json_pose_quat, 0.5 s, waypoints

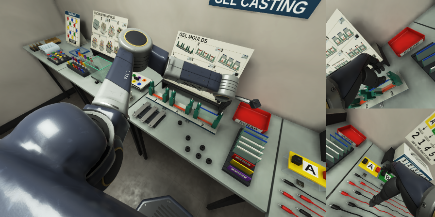R 452 -360 203, 0 0 -100, 100 0 0, 96, tips 15 -12 123, 21 106 124, 4 106 125, -13 107 122, -28 104 102. L 594 71 146, 3 1 -100, -100 -1 -3, 14, tips 15 -32 125, 23 -61 125, 6 -61 125, -10 -41 65, -22 -39 59. Base. Head 37 49. Camera 96 47 618, 52 40 -75, 60 -80 0
{"right": {"position": [0.452, -0.360, 0.203], "rotation": [0.001, 0.707, 0.707, -0.002], "gripper": 0.096, "thumb": [0.015, -0.012, 0.123], "index": [0.021, 0.106, 0.124], "middle": [0.004, 0.106, 0.125], "ring": [-0.013, 0.107, 0.122], "little": [-0.028, 0.104, 0.102]}, "left": {"position": [0.594, 0.071, 0.146], "rotation": [0.013, -0.709, 0.705, -0.007], "gripper": 0.014, "thumb": [0.015, -0.032, 0.125], "index": [0.023, -0.061, 0.125], "middle": [0.006, -0.061, 0.125], "ring": [-0.010, -0.041, 0.065], "little": [-0.022, -0.039, 0.059]}, "base": [0.000, 0.000, 0.000], "head": [0.647, 0.850]}

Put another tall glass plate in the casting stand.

{"right": {"position": [0.452, -0.361, 0.203]}, "left": {"position": [0.613, -0.112, 0.121], "rotation": [0.004, -0.703, 0.712, 0.000], "index": [0.023, -0.062, 0.126], "middle": [0.007, -0.061, 0.125], "ring": [-0.010, -0.040, 0.066], "little": [-0.022, -0.040, 0.059]}}
